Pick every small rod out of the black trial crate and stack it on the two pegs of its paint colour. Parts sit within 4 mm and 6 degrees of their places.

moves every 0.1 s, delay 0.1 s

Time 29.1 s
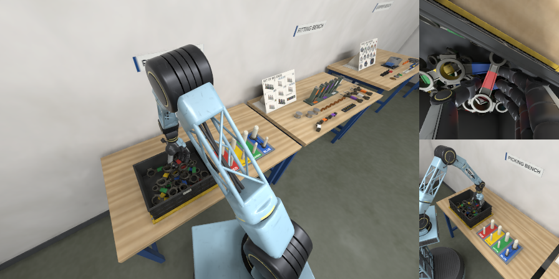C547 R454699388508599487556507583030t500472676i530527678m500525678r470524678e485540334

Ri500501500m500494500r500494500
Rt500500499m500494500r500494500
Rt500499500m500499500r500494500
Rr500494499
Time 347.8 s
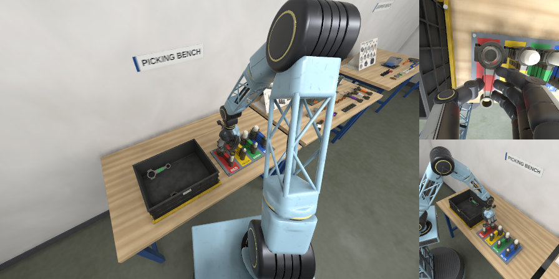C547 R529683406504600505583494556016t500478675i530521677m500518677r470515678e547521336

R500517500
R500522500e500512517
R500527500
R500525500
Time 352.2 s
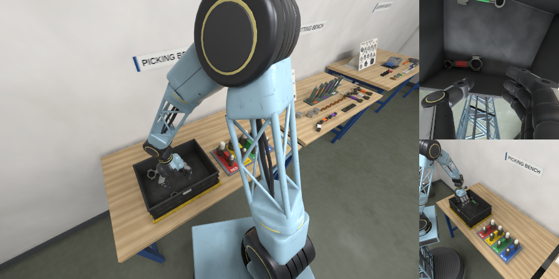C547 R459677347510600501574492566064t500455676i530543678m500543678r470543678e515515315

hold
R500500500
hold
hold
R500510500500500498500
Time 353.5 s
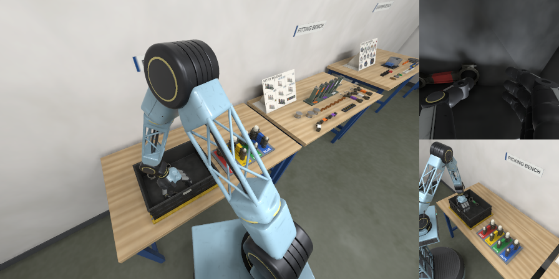C547 R460706347530595502571476566064t500455676i530543678m500543678r470543678e488535329

R502515505501499500500
R501508512
R501503517
R502500522
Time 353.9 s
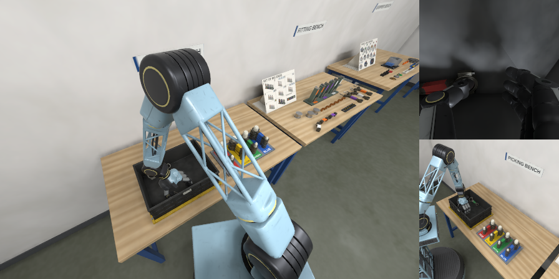C547 R460711350530595503571476567065t500455676i530543678m500543678r470543678e483539332

R502501523
R502501522e506505512
R502500522
R502501522
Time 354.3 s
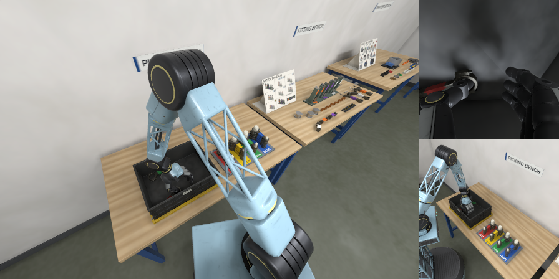C547 R460711359530595503571476567065t500454676i530543678m500543678r470543678e486541336

R502501521
R502501521t500501500
R502501522
R502500522t500502499
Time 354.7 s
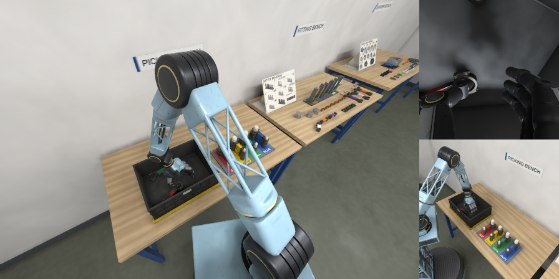C547 R461711368530595502571476567065t500454676i530543678m500543678r470543678e488543340

R501500522
R501500521
R501500519
R501500512t500501500
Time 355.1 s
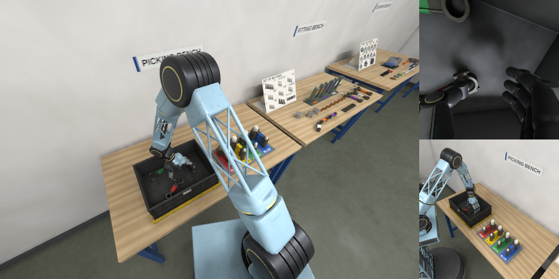C547 R461711376530595503571476567065t500455675i530543678m500543678r470543678e489545344

hold
hold
hold
R500488500e508493498
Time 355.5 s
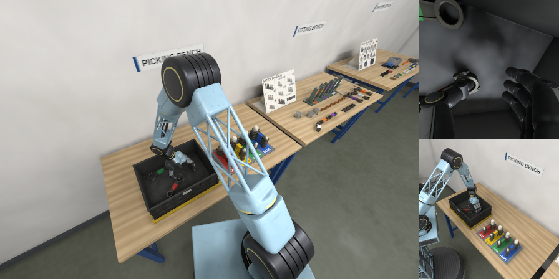C547 R461711378530595503571476566064t500455675i530543678m500543678r470543678e490545345

R500474500t500501501
R501458500
R501449500t500499500
R500443500t500499500
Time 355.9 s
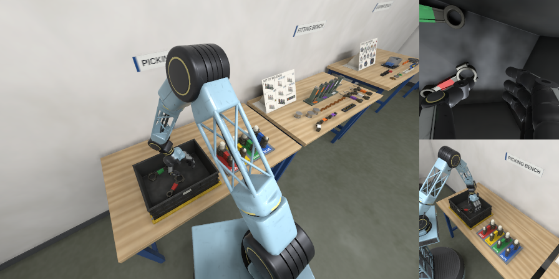C547 R461699378530595503571475566064t500456676i530543678m500543678r470543678e495539341

R499442499499503500500e527471477
R496450493500515504500e526475480
R493461488500528507500
R491477482501538510500
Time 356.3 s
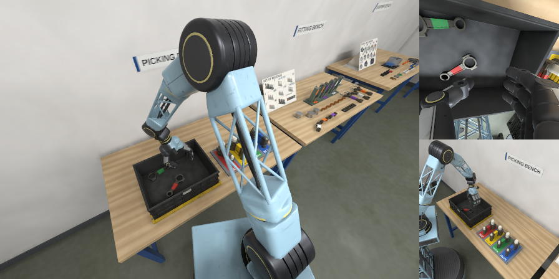C547 R460678376526596500580478556064t500455676i530543678m500543678r470543678e505527331

R489490480503544511500
R488500477505546511500
R487504475506544511500
R487509475506535508500
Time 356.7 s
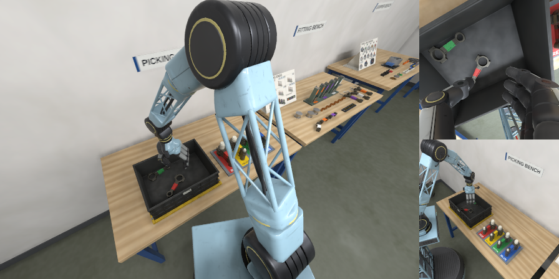C547 R455674368510599495600490499064t500455676i530543678m500543678r470543678e509520323

R488512478505525505500
R492509486503514503500
R497504495
R500500500
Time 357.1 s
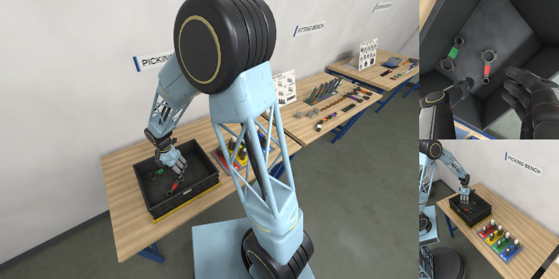C547 R451678360502600499594498467064t500455676i530543678m500543678r470543678e507518316

R500500500
hold
hold
hold
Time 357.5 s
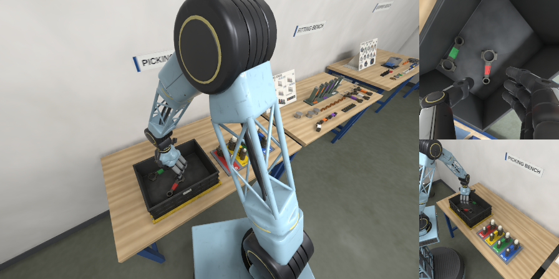C547 R451678360502600499595498467064t500455676i530543678m500543678r470543678e507518316

hold
R499510498500501500500t500502500i500498500m500499500r500498500e489504499
R499520497500502500500t500505500i500494500m500495500r500495500e479508499
R498527495500502499500t500509500i500491500m500492500r500491500e472511499
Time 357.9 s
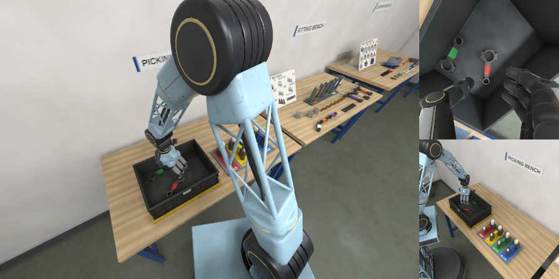C547 R451680360501600499594498467063t500456676i530542678m500542678r470542678e505518316

R498528495t500511500i500489500m500489500r500489500e470513499
R498529495500502500500t500511500i500494500m500489500r500489500e469514498
R498530495500502500500t500507499i500496499m500497500r500497500e469516498
R498530495501502500500t500501500r500499500e471516500
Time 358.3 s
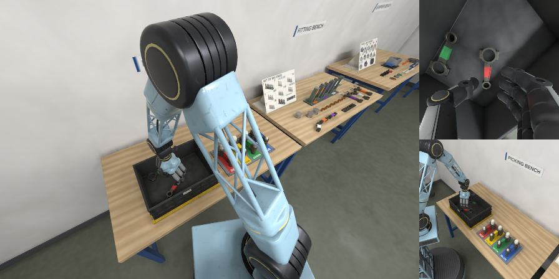C547 R450692358502600498593497464040t500467676i530532678m500531678r470530678e494524316

R498529495501502500500t500502500i500496500m500498500r500498500e473517501
R498529495501502500500t500506498i500497499m500496499r500496499e476517504
R498528496500502500500t500515496i500493499m500492499r500492498
R499525497t500501500i500498500m500499500r500499500
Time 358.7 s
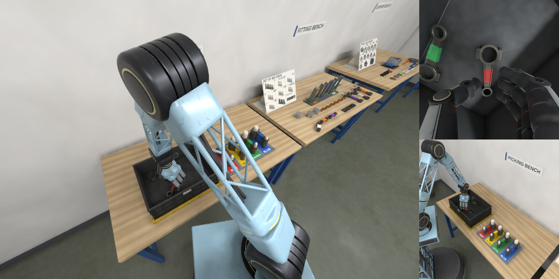C547 R449704356503600499592497461034t500471675i530529677m500529677r470528678e482531317

R500523499500501500500t500502500i500498500m500499500r500498500
R500520499t500494502i500502501m500502501r500503501
R500517499
R500510500
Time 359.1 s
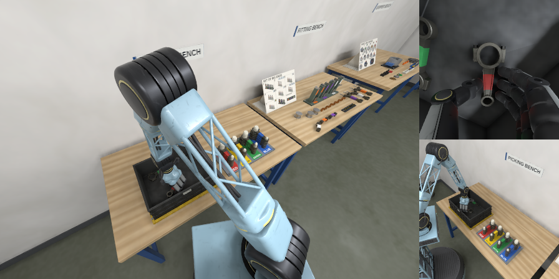C547 R449714355503600499592497460031t500473675i530527678m500527678r470526678e477537321

R501504500t500497501
R501504499
Rt500496502
Rt500495502
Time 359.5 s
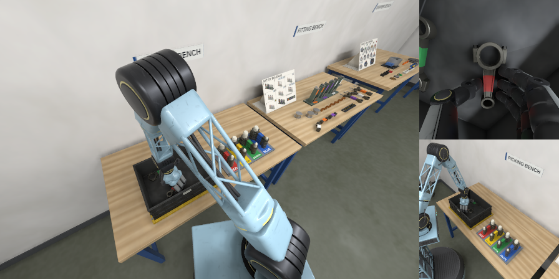C547 R449715356502600499592498460032t500473675i530528678m500528678r470528678e476538322

hold
Rt500494502
hold
Rt500497502i500498500m500498500r500499500
Rt500502501i500495500m500495500r500495500
hold
Rt500503501i500495500m500495500r500495500
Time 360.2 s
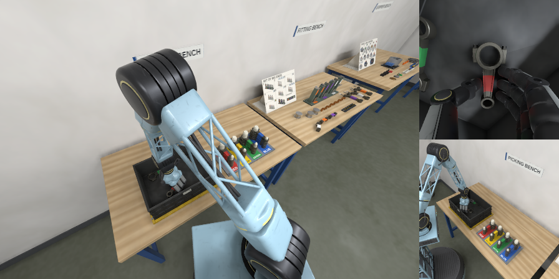C547 R448715356502600499592498460030t500473675i530526678m500526678r470526678e476538322

Rt500503501i500495500m500495500r500495500
Rt500503501i500495500m500495500r500495500
Rt500504500i500500499m500495500r500495500
Rt500505500i500501500m500495500r500495500
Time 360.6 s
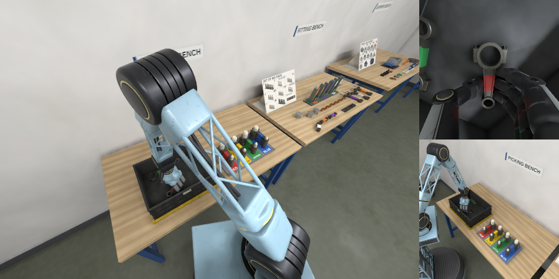C547 R448714356501600499592499460022t500475676i530521678m500520678r470520678e476538322

Rt500500501m500499500r500495500
Rt500504499i500498500m500497499r500498500
R502505499t500514495i500492498m500492497r500494498
Rt500524490i500487495m500487495r500490495
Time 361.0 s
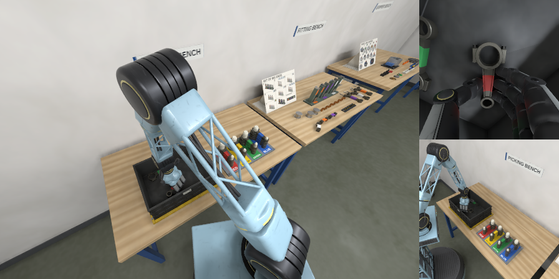C547 R448714356501600500592499460020t500475676i530522678m500518679r470517679e476538322

R502503499t500526488i500487495m500486494r500488494
R502496499r500488495
R502485499t500525490m500486495
R501471500
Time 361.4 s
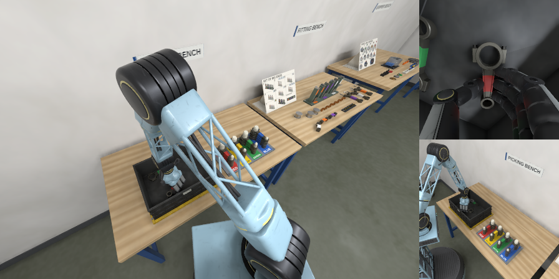C547 R449714355502600499592498460016t500477675i530519677m500517678r470516677e476538322

R501460501
R501451504
R501445505e530470475
R501443505501500500500
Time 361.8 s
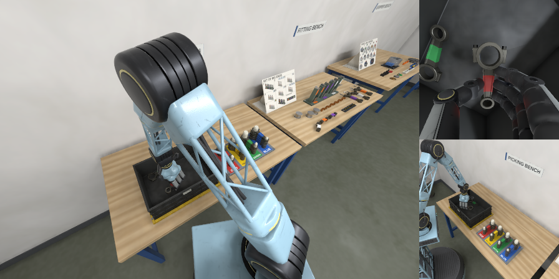C547 R449700356502600499592497460016t500478675i530519678m500517678r470516677e483529314

R502447505
R501458503500500500500
R500469502
R501483502
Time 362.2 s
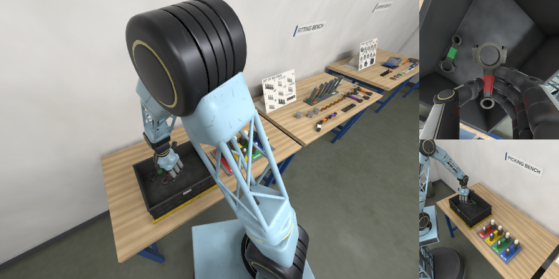C547 R449679358502600500592498460016t500478675i530519678m500517678r470516677e496518305

R500493501
hold
hold
hold
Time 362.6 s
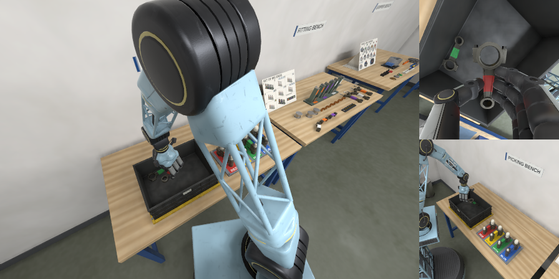C547 R450675358502600499592498460016t500478675i530519678m500517678r470516677e498517303

R511497506501497500500
R524495514501494500500
R540493523501489501500
R550493529500485500500
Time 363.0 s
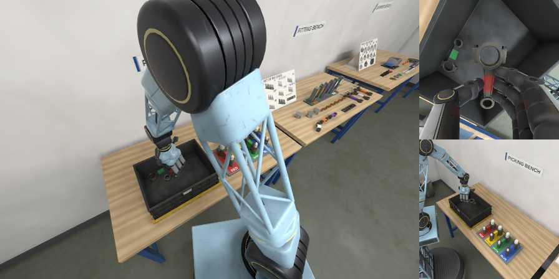C547 R454674361502600500593498464016t500478675i530519678m500517678r470516677e500516303

R555495533501482500500
R556497533501480500500
R556499532501479500500
R554501532501478500500
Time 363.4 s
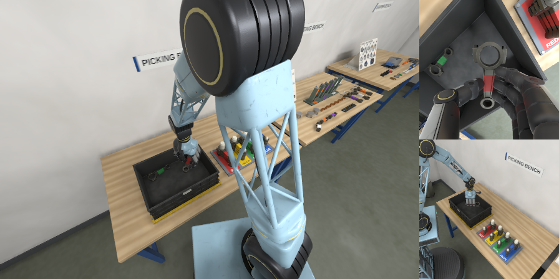C547 R475672374501600501599499488016t500478675i530519678m500517678r470516677e512514309

R553502532501478500500
R553501531501478500500
R553501531501479500500e528503520
R552502531501479499500e528504521
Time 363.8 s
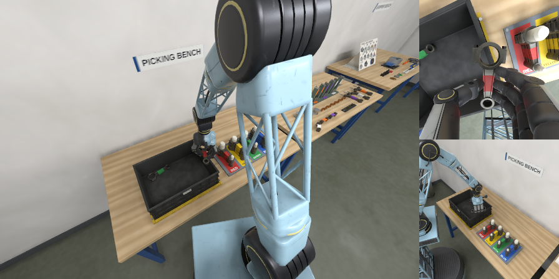C547 R497673387500600502598500519016t500478675i530519678m500517678r470516677e522514317

R552505531501481500500e526506522
R550508529501484500500e524508523
R545511526501488500500e522510524
R537513522500491500500e517511522
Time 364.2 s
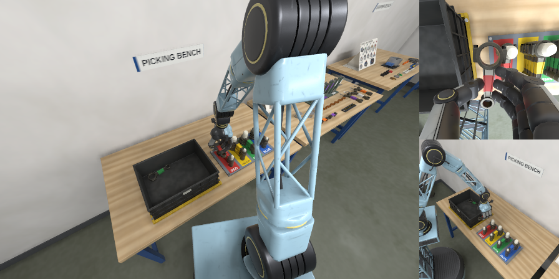C547 R518675399499600502589500545016t500478675i530519678m500517678r470516677e533516326

R527512516500495500500e512510518
R514506508
R505501502
hold
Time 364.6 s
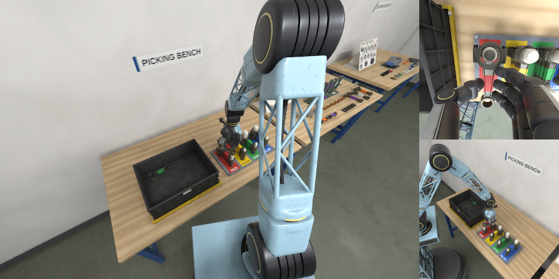C547 R529680406499600501585500552016t500478675i530519678m500517678r470516677e538520334

hold
hold
R499503499503499497500
R498508499504499495500
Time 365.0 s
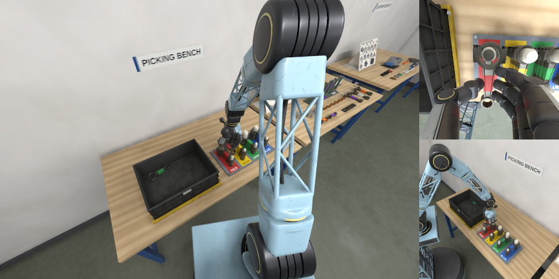C547 R530680406499600502585500552016t500478675i530519678m500517678r470516677e538520334

R497512499503499495500
R498514500502500498500
R500515500
R500514499
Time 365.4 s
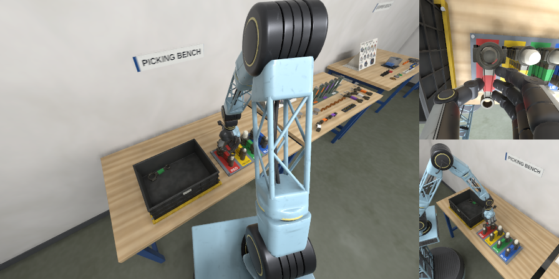C547 R529685406504600506585493553016t500478675i530519678m500517678r470516678e533522335

R500514500
R500514500
R500513500
R500512500500500500500t500518493i500490497m500488496r500490497
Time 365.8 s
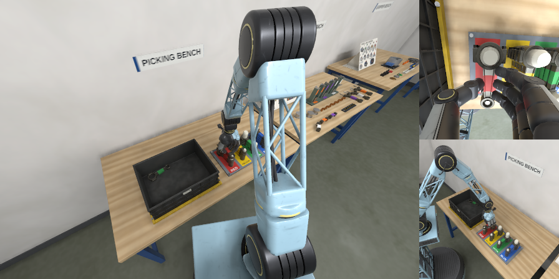C547 R529691406504600506585493553016t500478675i530519678m500518678r470516678e532525340

R500507500t500506498i500497499m500496499r500497499
R500503500t500499500i500501500m500501500r500501500
hold
Rt500499500r500501500
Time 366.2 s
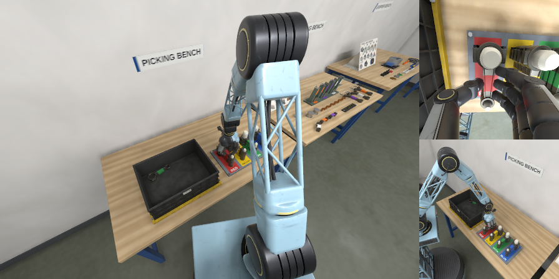C547 R529695406504600506585493553019t500477675i530521678m500519679r470517678e532527342

Ri500501500m500500499
Rt500498500i500502500m500502500r500502500
Rm500502500
Rm500502500
Rm500503500r500503500
Ri500501500m500503500r500504500
hold
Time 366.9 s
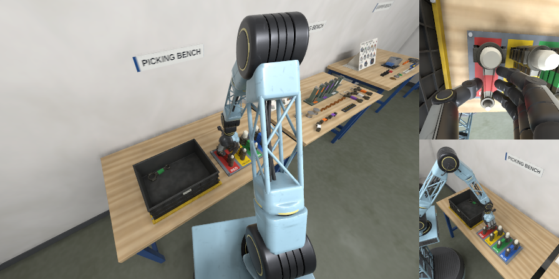C547 R529695406504600506585493553025t500474675i530523678m500522678r470520678e532526342

hold
Rr500501500
hold
R500498500
R500488500
R500475500
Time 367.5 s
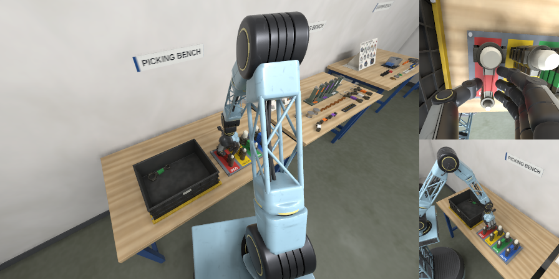C547 R529694406504600506585493553027t500474675i530524678m500524678r470524678e532526342

R500459499
R496450499t500498501i500502500m500502500r500502500
R482453493t500495501i500506500m500505500r500506500
R465465487500501500500t500491501i500509500m500508500r500509500
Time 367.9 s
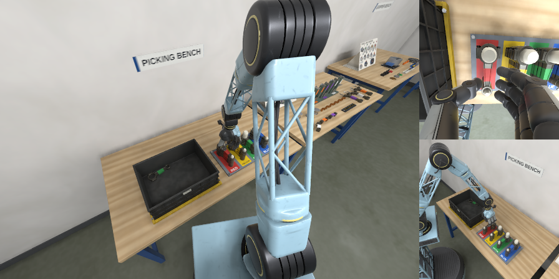C547 R529680406504600507585493553028t500474676i530524678m500524678r470524678e533519331

R449481481t500489500i500510500m500510500r500511500
R441493478500501500500t500488500i500511500m500511500r500511500
R439500477500502500500t500488500i500511500m500511500r500511500
R439501477e478501491
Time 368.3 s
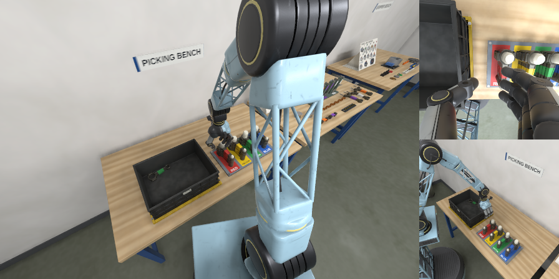C547 R510670399504600507585493552049t500463676i530535678m500535679r470536678e527514320

R439501476500501500500e479501492
R438500476500501500500
R437500476500501501500
R438500476500502501500
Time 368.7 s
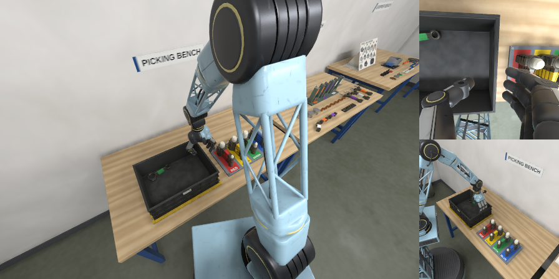C547 R485670389505600507586492550063t500455676i530543678m500542678r470543678e517515316

R439500477
R439500477500501501500
R438501477501501501500
R439500476501502500500
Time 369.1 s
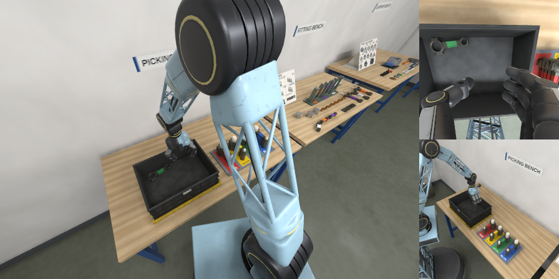C547 R460670379505600507587492548064t500455676i530543678m500542678r470543678e506517313

R439500476
R439502477500501501500
R443507479500501501500
R449512481
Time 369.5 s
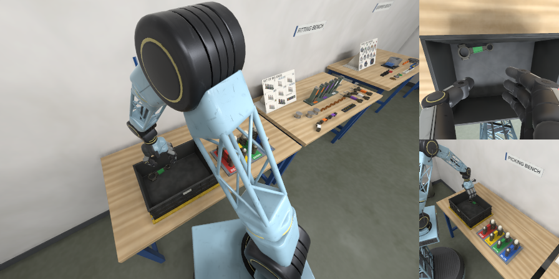C547 R435671370505600508589492546064t500455676i530543678m500542678r470543678e494521309

R458516484
R469516488
R483510493
R493504497
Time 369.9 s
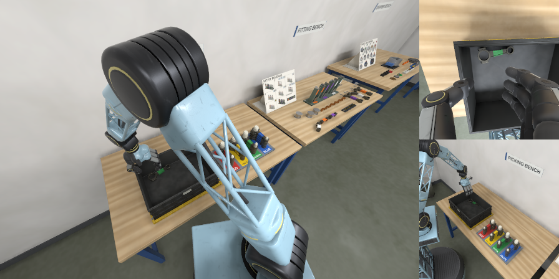C547 R417677363505600508589491545064t500455676i530543678m500542678r470543678e482528308

hold
hold
hold
R504507507502501501500
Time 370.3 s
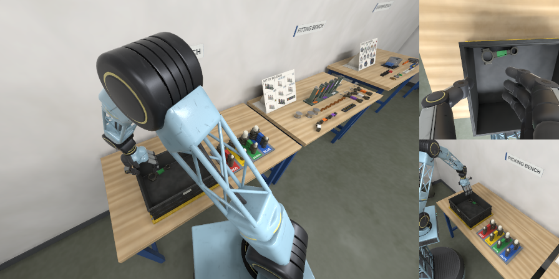C547 R415678362505600508589492545064t500455676i530543678m500542678r470543678e480529308

R507516515504501501500
R510528523506500501500e490512509
R511535528508500501500
R512542527508500501500
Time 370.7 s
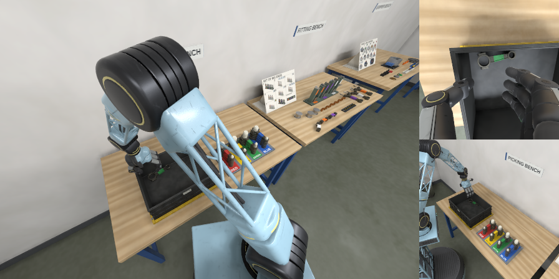C547 R417684367504599513589491544064t500455676i530543678m500542678r470543678e478531310

R509545522507500501500
R505545513
R502540505502500501500
R501531501
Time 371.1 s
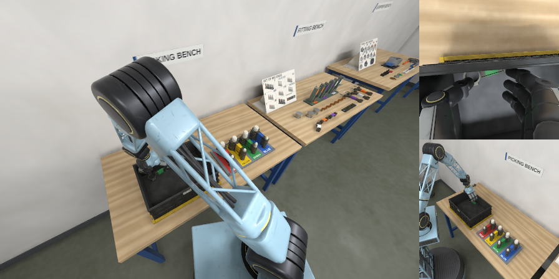C547 R421701377503598521589488543064t500455676i530543678m500542678r470543678e469541314

R501522499
R506513495
R511507492
R516503489
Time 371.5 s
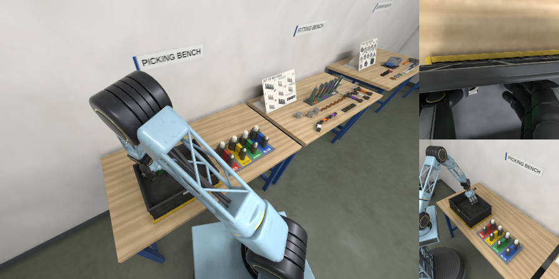C547 R422712376503598521589488543064t500455676i530543678m500542678r470543678e463547316

R517501489
R518500488
R518500488
R518500488t500500499
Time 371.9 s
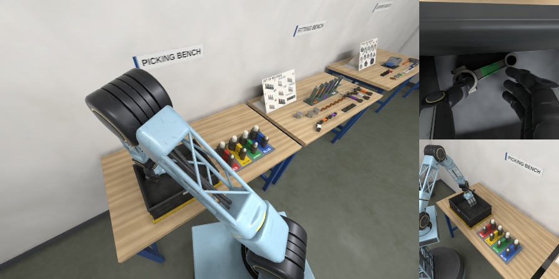C547 R428712372502598522590488543065t500455676i530543678m500542678r470543678e464544314

R517500488
R518500488
R517500488
R518500489t500501500
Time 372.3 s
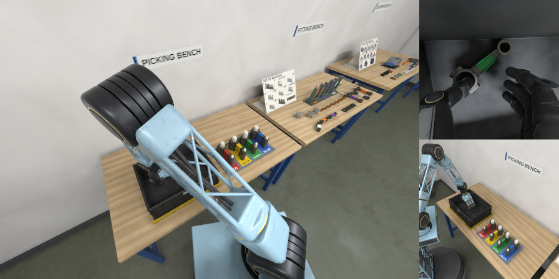C547 R435712367502598522590489543065t500454676i530543678m500542678r470543678e466541311

R518500489
R518500488
R517500488t500501500
R517500488
